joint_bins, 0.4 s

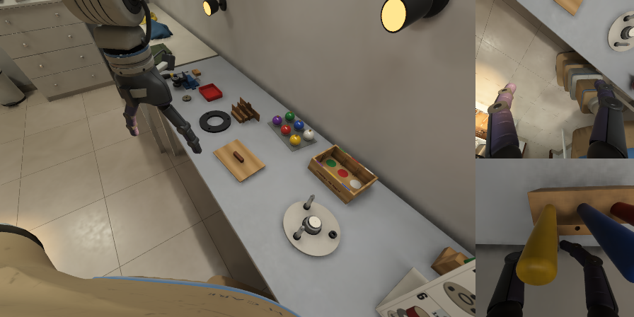R joints 78 57 -121 47 -45 14 42, 398 -632 861, 13 -11 -98, 64 77 0, 12, tips 0 -14 146, 0 15 147. L joints 133 40 -105 124 -84 34 -99, 311 265 1174, 0 0 -100, 0 -100 0, 126, tips 0 75 146, 0 -74 147. Torso joints 599. Base. Camera 88 24 1464, 60 21 -77, 33 -94 0

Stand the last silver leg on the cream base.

133 131 128 134 124 125 127 0 128 137 122 128 112 119 128 128 128 128 128 128 128 255 128 128 128 128 128 128 128 128 128 128
